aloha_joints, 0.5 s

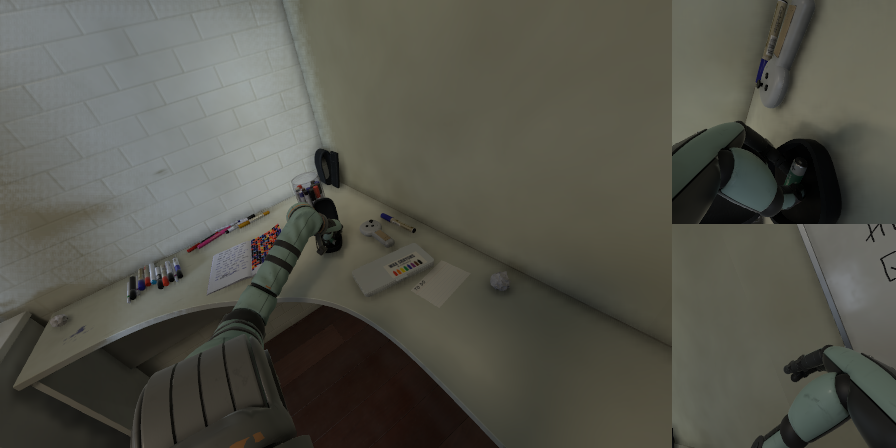R joints 48 48 -1 139 -135 62 -111, 461 -75 335, 3 97 -24, 96 4 28, 81, tips 13 -10 103, 18 89 104, 3 90 105. L joints 5 51 42 88 60 -79 -6, 407 713 16, -8 45 -89, -99 -14 2, 5, tips 13 -28 104, 13 -54 105, 5 -37 54. Torso joints 133. Camera 188 81 507, 31 78 -55, 83 -50 -24
[0.083, 0.887, 0.730, 1.538, 1.048, -1.374, -0.100, 0.07, 0.013, -0.028, 0.104, 0.013, -0.054, 0.105, 0.005, -0.037, 0.054, 0.832, 0.832, -0.013, 2.420, -2.348, 1.079, -1.929, 1.00, 0.013, -0.010, 0.103, 0.018, 0.089, 0.104, 0.003, 0.090, 0.105, 0.133]

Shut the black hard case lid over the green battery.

[0.079, 0.899, 0.740, 1.557, 1.062, -1.400, -0.075, 0.14, 0.013, -0.021, 0.104, 0.013, -0.058, 0.105, 0.005, -0.036, 0.057, 0.832, 0.832, -0.013, 2.420, -2.348, 1.079, -1.929, 1.00, 0.013, -0.010, 0.103, 0.018, 0.089, 0.104, 0.003, 0.090, 0.105, 0.133]
